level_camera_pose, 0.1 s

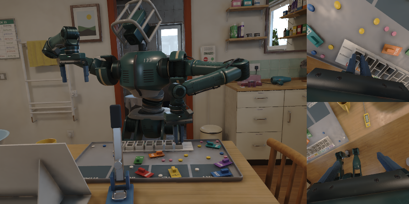R -370 79 1042, 0 100 0, -96 0 29, 110. L 90 342 889, 0 100 0, -98 0 -20, 13. Base. Camera 1191, -1 19 98, 100 5 0
R407520510500600500404500529110 L522585472500600500402500480013 B500500500

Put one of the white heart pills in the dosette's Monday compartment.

L522587472500600500402500480010
